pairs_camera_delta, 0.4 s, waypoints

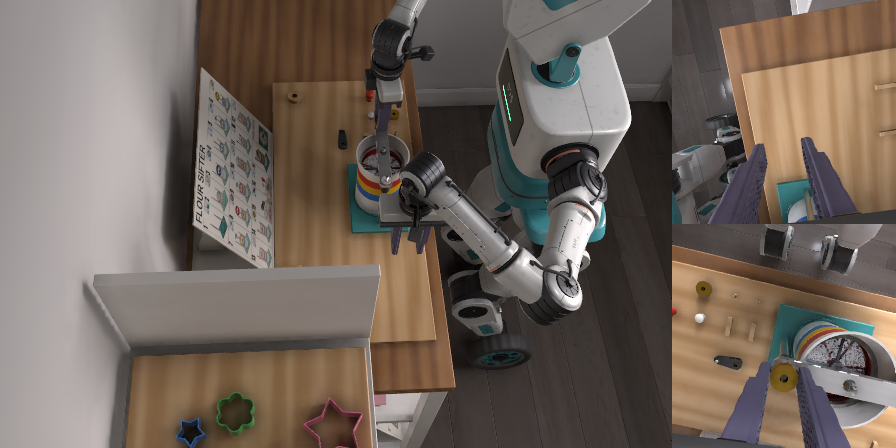R 103 -238 1691, -2 50 86, 13 86 -50, 29. L 142 45 1481, -2 50 87, -100 2 -3, 38. Base. Camera 1569, 2 -50 -86

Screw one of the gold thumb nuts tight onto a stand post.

R: position x=+1 y=+1 z=+1 rotation rx=-1.1 ry=+24.6 rz=+42.3 grip=-29 | L: position x=+0 y=+0 z=+0 | base forward=+0 left=+0 turn_left=+0.0
